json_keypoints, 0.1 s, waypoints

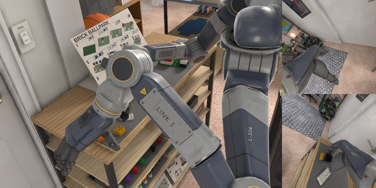R 476 56 87, 1 0 -100, 50 86 1, 26, tips 15 26 124, 23 67 125, 7 67 125, -10 42 57, -22 41 52. L 401 411 296, 0 0 -100, -83 -56 0, 96, tips 15 12 123, 21 -106 124, 4 -106 125, -13 -107 122, -28 -104 102. Base. Camera 144 747 755, 27 -75 -60, -96 -28 -9
{"right": {"points": [475.2, 55.5, 207.4, 464.9, 36.1, 87.2, 488.1, 75.8, 87.6], "thumb": [15.0, 25.6, 124.1], "index": [23.1, 66.6, 125.5], "middle": [6.8, 66.7, 124.9], "ring": [-10.0, 41.7, 56.5], "little": [-21.6, 41.2, 51.6]}, "left": {"points": [401.0, 410.8, 416.1, 353.5, 377.9, 296.0, 449.2, 443.4, 296.2], "thumb": [15.1, 12.0, 123.1], "index": [21.1, -105.7, 124.2], "middle": [4.0, -106.2, 125.3], "ring": [-12.5, -106.9, 121.5], "little": [-28.1, -104.4, 102.2]}, "base": [0.0, 0.0, 0.000]}

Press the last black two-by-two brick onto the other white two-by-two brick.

{"right": {"points": [461.2, 6.8, 212.7, 451.7, -6.0, 92.8, 471.0, 18.5, 92.7], "thumb": [17.1, 49.9, 116.5], "index": [22.2, 55.1, 122.3], "middle": [6.2, 55.7, 121.0], "ring": [-10.0, 41.7, 56.4], "little": [-21.1, 40.6, 52.6]}, "left": {"points": [401.3, 411.6, 415.7, 353.8, 378.7, 295.5, 449.5, 444.3, 295.8]}, "base": [-0.3, -0.2, 0.000]}
